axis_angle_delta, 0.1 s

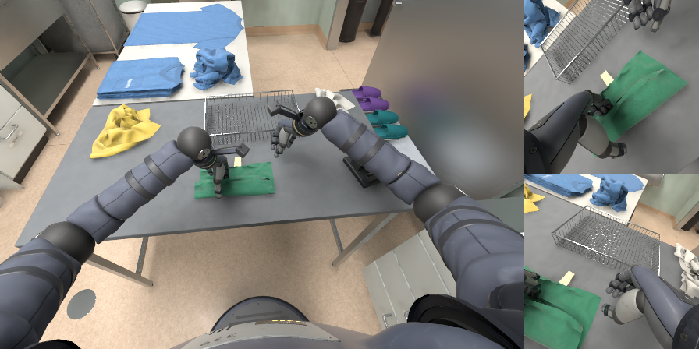R 586 -100 917, -16 34 -93, 99 0 -17, 20, tips 15 29 125, 21 64 125, 4 64 125, -12 65 121, -28 67 110. L 501 77 868, -34 1 -94, -93 14 33, 71, tips 15 -4 124, 21 -90 125, 4 -89 125, -12 -90 122, -27 -92 108. Base. Head -6 54. Camera 122 -7 1438, 58 -6 -81, -10 -99 0

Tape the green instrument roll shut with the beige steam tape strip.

right position: 0.0 0.0 0.0; gripper: 2.0; thumb: 0.0 0.0 0.0; index: 0.0 0.0 0.0; middle: 0.0 0.0 0.0; ring: 0.0 0.0 0.0; little: 0.0 0.0 0.0
left position: -0.7 0.1 -0.2; rotation: 0.03 0.32 0.95 1.6; gripper: 7.0; thumb: 0.0 0.0 0.0; index: 0.0 0.1 0.0; middle: 0.1 0.0 0.1; ring: 0.0 0.0 0.0; little: 0.0 0.0 0.0
base: 0.0 0.0 0.0
head: -0.2 0.0
